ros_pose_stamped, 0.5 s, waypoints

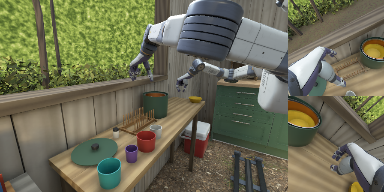R 576 -242 155, 2 -1 -100, 100 -3 2, 20, tips 15 29 125, 24 64 126, 6 65 126, -10 40 66, -22 39 60. L 632 209 285, 0 -26 -97, -100 0 0, 96, tips 15 9 124, 23 -102 125, 6 -102 125, -10 -40 66, -21 -39 60. Base. Camera 226 785 362, 55 -80 -24, -82 -57 0
right_pose: {position: {x: 0.5765, y: -0.2419, z: 0.1550}, orientation: {x: 0.717, y: 0.697, z: 0.006, w: 0.010}}
right_gripper: {position: 0.0202}
right_thumb: {thumb_x: 0.0153, thumb_y: 0.0293, thumb_z: 0.1251}
right_index: {index_x: 0.0237, index_y: 0.0643, index_z: 0.1256}
right_middle: {middle_x: 0.0064, middle_y: 0.0647, middle_z: 0.1257}
right_ring: {ring_x: -0.0097, ring_y: 0.0401, ring_z: 0.0660}
right_little: {little_x: -0.0215, little_y: 0.0388, little_z: 0.0596}
left_pose: {position: {x: 0.6317, y: 0.2094, z: 0.2847}, orientation: {x: 0.700, y: -0.702, z: 0.090, w: 0.092}}
left_gripper: {position: 0.0960}
left_thumb: {thumb_x: 0.0147, thumb_y: 0.0088, thumb_z: 0.1240}
left_index: {index_x: 0.0235, index_y: -0.1025, index_z: 0.1254}
left_middle: {middle_x: 0.0060, middle_y: -0.1021, middle_z: 0.1255}
left_ring: {ring_x: -0.0098, ring_y: -0.0399, ring_z: 0.0662}
left_little: {little_x: -0.0215, little_y: -0.0389, little_z: 0.0597}
base: {forward: 0.0000, left: 0.0000, turn_left: 0.000}

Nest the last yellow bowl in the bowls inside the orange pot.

right_pose: {position: {x: 0.5043, y: -0.4256, z: 0.1069}, orientation: {x: 0.752, y: 0.657, z: 0.034, w: 0.043}}
right_thumb: {thumb_x: 0.0153, thumb_y: 0.0291, thumb_z: 0.1250}
right_middle: {middle_x: 0.0064, middle_y: 0.0647, middle_z: 0.1256}
right_ring: {ring_x: -0.0097, ring_y: 0.0401, ring_z: 0.0659}
right_little: {little_x: -0.0214, little_y: 0.0388, little_z: 0.0596}
left_pose: {position: {x: 0.6315, y: 0.2095, z: 0.2845}, orientation: {x: 0.700, y: -0.702, z: 0.089, w: 0.092}}
left_gripper: {position: 0.0955}
left_thumb: {thumb_x: 0.0147, thumb_y: 0.0085, thumb_z: 0.1242}
left_index: {index_x: 0.0234, index_y: -0.1026, index_z: 0.1258}
left_middle: {middle_x: 0.0060, middle_y: -0.1023, middle_z: 0.1255}
left_little: {little_x: -0.0211, little_y: -0.0393, little_z: 0.0593}
